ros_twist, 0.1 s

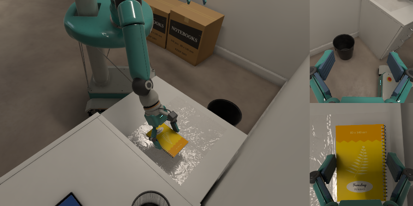R 257 -824 674, 42 -42 -80, -71 -70 0, 91. L 502 73 806, 12 -91 -40, -99 -16 6, 96. Camera 158 -1211 1337, 6 65 -76, 100 -4 5

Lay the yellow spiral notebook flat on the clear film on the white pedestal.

right_twist: {linear: {x: -0.002, y: 0.003, z: -0.137}, angular: {x: 0.10, y: 0.06, z: 0.05}}
right_gripper: {position: 0.082}
left_twist: {linear: {x: 0.000, y: 0.000, z: 0.000}, angular: {x: 0.00, y: 0.00, z: 0.00}}
left_gripper: {position: 0.096}
